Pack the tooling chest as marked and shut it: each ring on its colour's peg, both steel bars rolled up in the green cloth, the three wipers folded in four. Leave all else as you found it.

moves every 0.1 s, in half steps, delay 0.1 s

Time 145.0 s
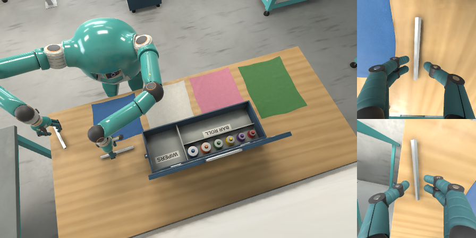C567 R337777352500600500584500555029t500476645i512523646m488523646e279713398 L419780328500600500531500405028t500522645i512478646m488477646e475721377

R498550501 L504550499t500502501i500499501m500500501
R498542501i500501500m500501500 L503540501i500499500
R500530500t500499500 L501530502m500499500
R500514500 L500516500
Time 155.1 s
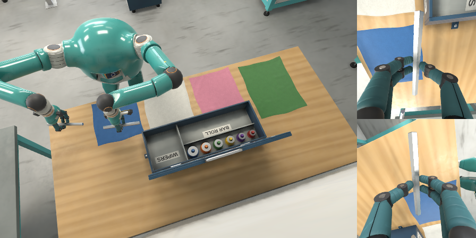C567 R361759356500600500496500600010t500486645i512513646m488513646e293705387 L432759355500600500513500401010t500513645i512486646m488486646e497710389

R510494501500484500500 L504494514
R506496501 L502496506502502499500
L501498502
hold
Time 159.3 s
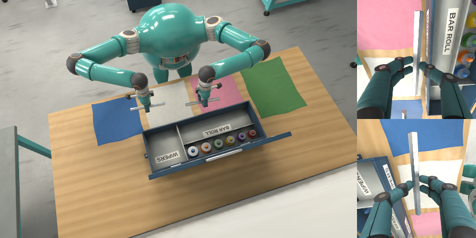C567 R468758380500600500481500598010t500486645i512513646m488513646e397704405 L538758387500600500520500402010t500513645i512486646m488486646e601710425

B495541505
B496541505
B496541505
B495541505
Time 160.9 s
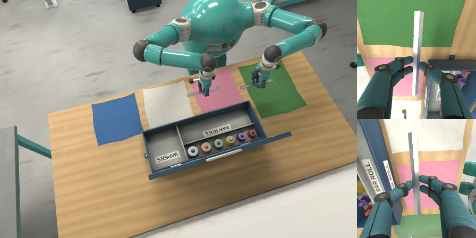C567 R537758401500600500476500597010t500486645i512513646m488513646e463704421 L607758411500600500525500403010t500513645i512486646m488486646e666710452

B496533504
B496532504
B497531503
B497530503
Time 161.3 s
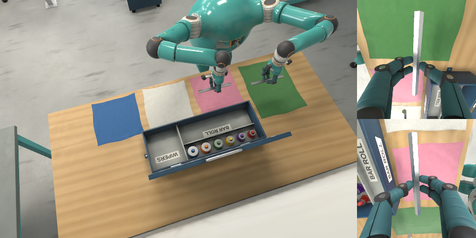C567 R554758407500600500474500597010t500486645i512513646m488513646e482704426 L623758417500600500526500404010t500513645i512486646m488486646e683710460

B497528503
B497527503
B497526503
B497525503
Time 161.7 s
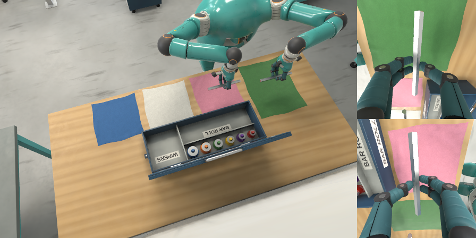C567 R564758410500600500474500596010t500486645i512513646m488513646e491704429 L634758422500600500527500404010t500513645i512486646m488486646e692710464

B497524503
B497522503
B498520502
B498519502
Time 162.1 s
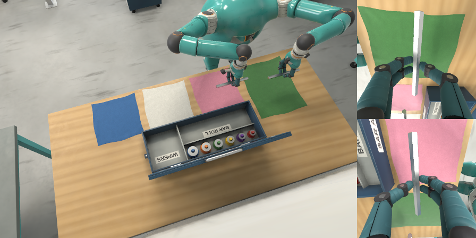C567 R575758414500600500473500596010t500486645i512513646m488513646e501704432 L644758426500600500528500404010t500513645i512486646m488486646e703710469

B498518502
B498516502
B498514502
B498512502
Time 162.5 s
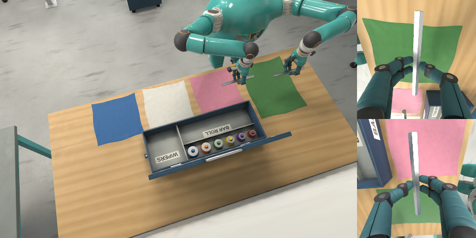C567 R583758417500600500472500596010t500486645i512513646m488513646e511704435 L653758430500600500529500404010t500513645i512486646m488486646e712710473

B499511501
B499509501
B499508501
B499506501
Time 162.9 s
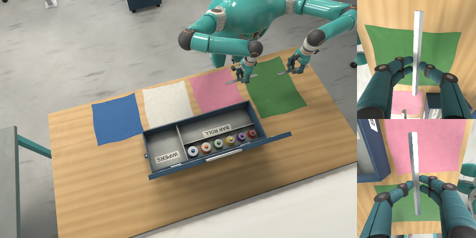C567 R588758419500600500472500596010t500486645i512513646m488513646e515704436 L657758431500600500529500404010t500513645i512486646m488486646e716710476

B500504500
hold
Rt500517493m500485494
hold
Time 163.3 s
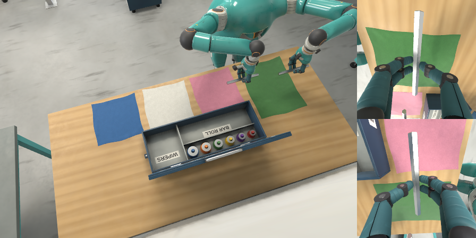C567 R588758419500600500472500596010t500486645i512513646m488513646e516704437 L658758432500600500529500404010t500513645i512486646m488486646e717710476

hold
hold
hold
hold
R515500497 L511498502
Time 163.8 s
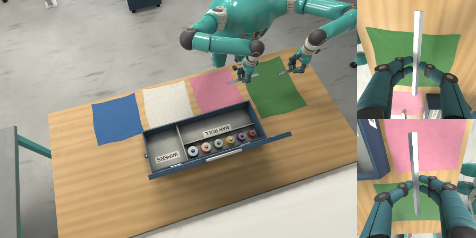C567 R588758419500600500472500596010t500485645i512512646m488512646e516704437 L658758432500600500529500404010t500513645i512486646m488486646e717710476

R533500492 L526500507
R553502486 L543500510i500515493
R567502482 L551502512
R572502482 L554500513
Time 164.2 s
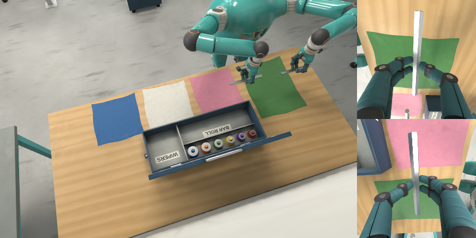C567 R597759417500600500472500596010t500485645i512512646m488512646e526704432 L664758433500600500529500404010t500513645i512486646m488486646e722711481

R572502482 L555500514
R572504482 L555500514
R572504482e571496484 L554502513502502499500
R572508482e573496488 L550502510
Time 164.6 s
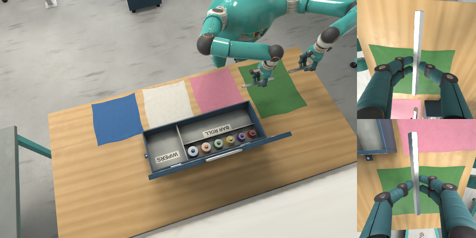C567 R613759413500600501472499596010t500485645i512512646m488512646e541704427 L676759436500600500529500404010t500513645i512486646m488486646e729712488

R571512480497500499500 L547504510
R569520481 L544506509
R566526483 L542506506
R562532485 L537508505
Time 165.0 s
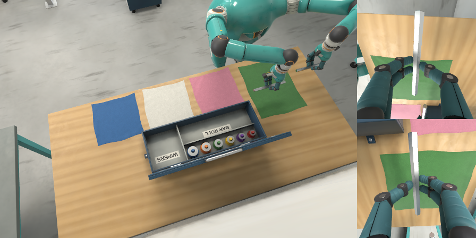C567 R626762410500600500472500596010t500485645i512512646m488512646e553705425 L685760438500600500528500404010t500513645i512486646m488486646e733714493

R559538485 L530512502
R556546487 L526512500
R552548488 L523512499
R543556489 L517512501
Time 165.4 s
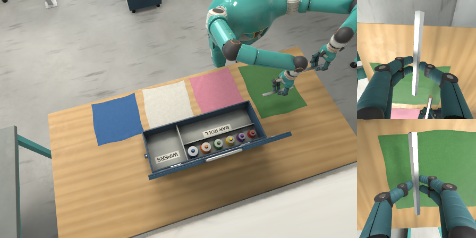C567 R641772406500600500472500596010t500485645i512512646m488512646e570712424 L693763438500600500528500404010t500513645i512486646m488486646e736716498

R531560492 L512512500
R517552496 L506508498
R506538498 L502504499
R500518500
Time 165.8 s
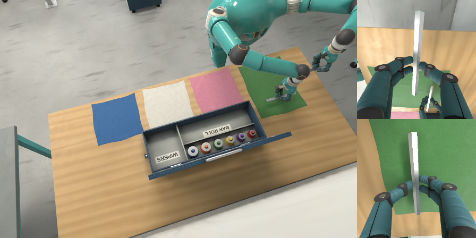C567 R647784405500600500472500596010t500485645i512512646m488512646e574718423 L695765438500600500528500404010t500513645i512486646m488486646e737717499

R499506503
hold
hold
R499502498
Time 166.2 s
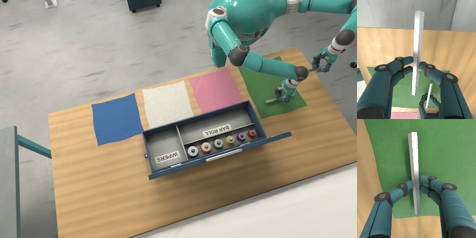C567 R647786405500600500472500596010t500485645i512512646m488512646e574719423 L695765438500600500528500404010t500513645i512486646m488486646e737717499

R500506500
R500508500
R498508501
R498508501
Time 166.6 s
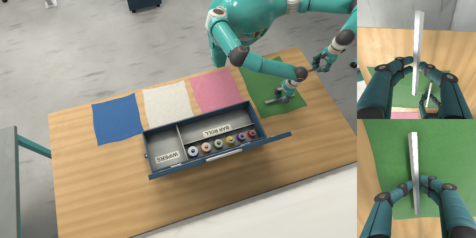C567 R647788405500600500472500596010t500485645i512512646m488512646e574720423 L695765438500600500528500404010t500513645i512486646m488486646e737717499

R500506500
R500504500
R500500500
hold
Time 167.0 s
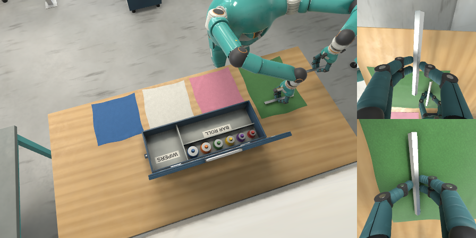C567 R647789405500600500472500596010t500485645i512512646m488512646e574720423 L695765438500600500528500404010t500513645i512486646m488486646e737717499

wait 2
R500500500t500514494i500490496m500490496
Rt500505498i500497499m500496499
Rt500499500i500501500m500501500
Rt500498500i500502500m500502500
Rt500497500i500503500m500503500
Rt500496500i500504500m500504500
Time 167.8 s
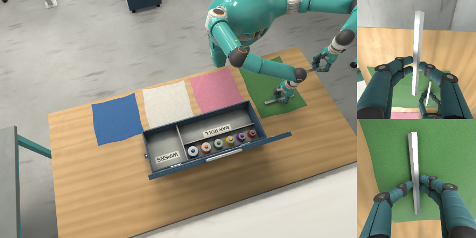C567 R647789405500600500472500596014t500483646i512514647m488514646e574720423 L695765438500600500528500404010t500513645i512486646m488486646e737717499

Rt500495500i500506500m500506500
hold
Rt500498500
hold
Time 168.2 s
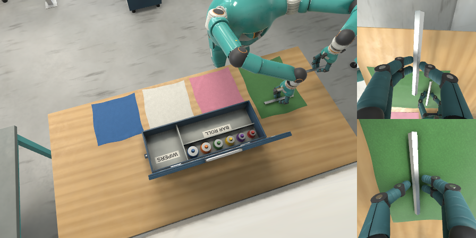C567 R647789405500600500472500596024t500478646i512520647m488520646e574720423 L695765438500600500528500404010t500513645i512486646m488486646e737717499

Ri500501500
hold
hold
hold
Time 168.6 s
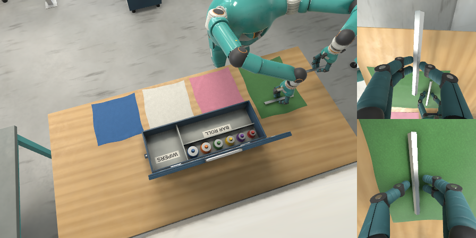C567 R647789405500600500472500596026t500478646i512521647m488520646e574720423 L695765438500600500528500404010t500513645i512486646m488486646e737717499

R500482500 L498498501
R500464500 L494498499
R497444499 L489498498
R492432498 L481500493e492494488
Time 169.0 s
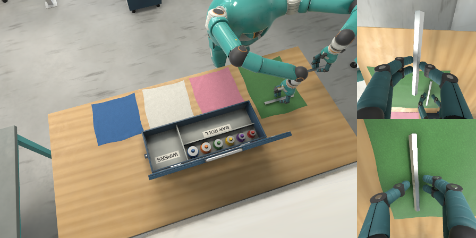C567 R646784405500600500472500596026t500478646i512521647m488520646e574717423 L694765438500600500528500404010t500513645i512486646m488486646e736717498

R472432494 L467502486e485490477
R453444490 L454504480e479496464
R439458487 L446506476
R432468487e439474502 L442506474
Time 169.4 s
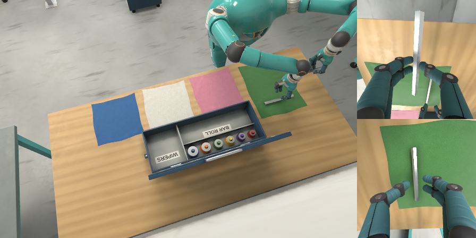C567 R641772403500600500472500596026t500478646i512521647m488521646e569712424 L688766435500600500528500404010t500513645i512486646m488486646e733716493

R429472487 L439506473
R428474485 L439506473
R427474483 L438508471
R426476486501500502500 L438510471498500501500
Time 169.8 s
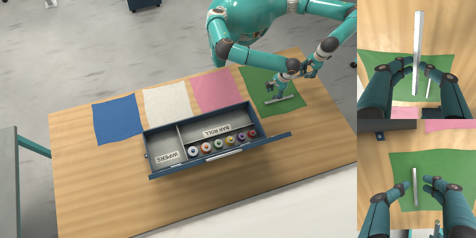C567 R624765400501600499472501596026t500478646i512521647m488521646e551707424 L673768429500600501528500404010t500513645i512486646m488486646e724717480

R429480490 L436516472
R431486493 L437522474e456504459
R432492495 L437530474e455508460
R435496495 L437534474e452514460
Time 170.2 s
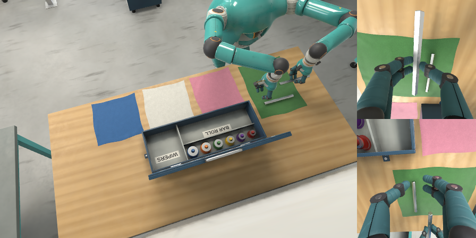C567 R609761397500600500472500596026t500478646i512521647m488521646e538706427 L660772423500600500528500404010t500513645i512486646m488486646e714718471

R436498497 L437540474e450518461
R440498499 L441538476
R450500500 L452532481
R464500500 L467522486
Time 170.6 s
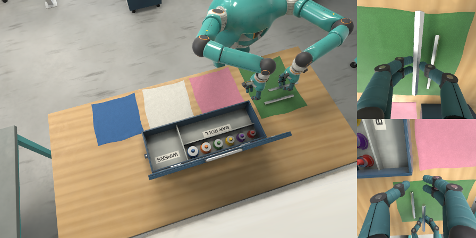C567 R596760397500600499472501596026t500478646i512521647m488521646e529707429 L648780418500600500528500404010t500513645i512486646m488486646e706721464

R483500499 L483512492
hold
hold
hold
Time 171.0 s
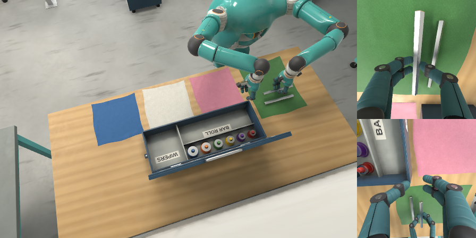C567 R592760396500600500472500596026t500478646i512521647m488521646e525708430 L644783416500600500528500404010t500513645i512486646m488486646e702723462

L500500500
L501506497
L501510494500502500500
L500514493
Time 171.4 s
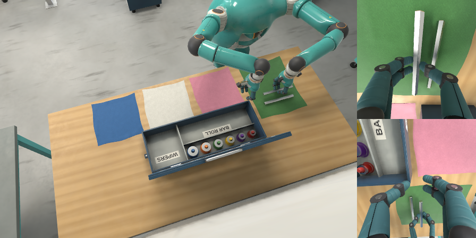C567 R592760396500600500472500596026t500478646i512521647m488521646e525708430 L644785415500600500528500404010t500513645i512486646m488486646e702724461

L498514494
L499516496
L501516497
L499514498
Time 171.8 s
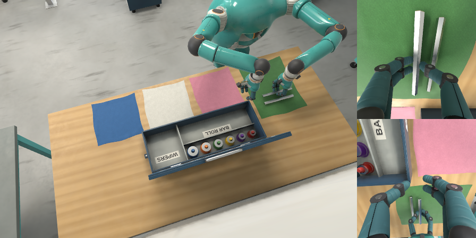C567 R592760396500600500472500596026t500478646i512521647m488521646e525708430 L644788414500600500528500404010t500513645i512486646m488486646e702726461

L499510498
L500508500
hold
hold
